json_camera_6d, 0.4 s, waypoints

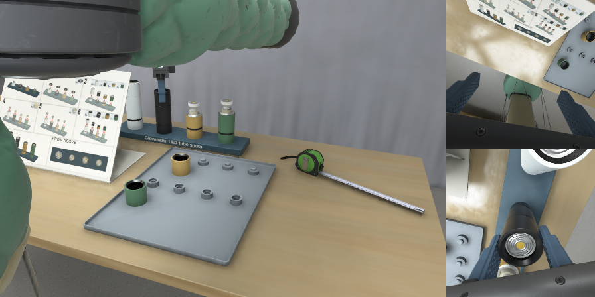R -196 -171 1204, -1 90 43, -14 -43 89, 51. L -442 -343 781, -2 91 42, 99 8 -14, 110. Camera 511, 1 -90 -43
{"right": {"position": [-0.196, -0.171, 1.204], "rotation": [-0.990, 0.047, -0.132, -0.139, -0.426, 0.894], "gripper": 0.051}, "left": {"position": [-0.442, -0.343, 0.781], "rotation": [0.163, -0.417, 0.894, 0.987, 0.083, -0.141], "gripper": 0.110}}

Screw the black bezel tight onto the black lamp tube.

{"right": {"position": [-0.196, -0.171, 1.204], "rotation": [-0.773, -0.282, 0.569, 0.634, -0.323, 0.702], "gripper": 0.045}, "left": {"position": [-0.442, -0.343, 0.780], "rotation": [0.163, -0.418, 0.894, 0.987, 0.084, -0.141], "gripper": 0.110}}
